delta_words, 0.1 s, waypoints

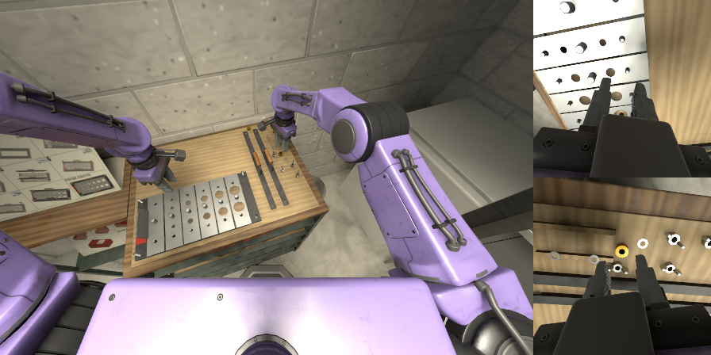R 62 556 510, 0 100 0, 58 0 -82, 34. L -316 500 289, 0 100 0, 3 0 100, 28. Base. Head 0 58. Camera 631, 0 85 53, 100 0 0

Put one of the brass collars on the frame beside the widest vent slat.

R down 19 away 1 tipaway 0 L right 0 ccw 1 B500500500 E499499
